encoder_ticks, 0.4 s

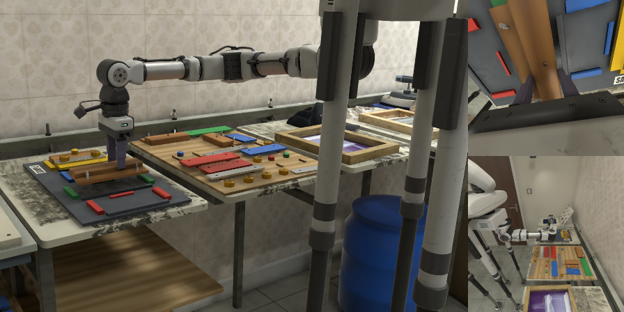R joints -5 81 -89 90 81 -91 5, 594 429 70, 0 0 -100, 100 1 0, 47. Torso joints 668. Base. Camera -613 927 478, 78 -56 -29, -58 -82 3
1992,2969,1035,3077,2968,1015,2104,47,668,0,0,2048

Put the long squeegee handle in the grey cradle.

1990,2963,1034,3074,2967,1020,2101,38,668,0,0,2048
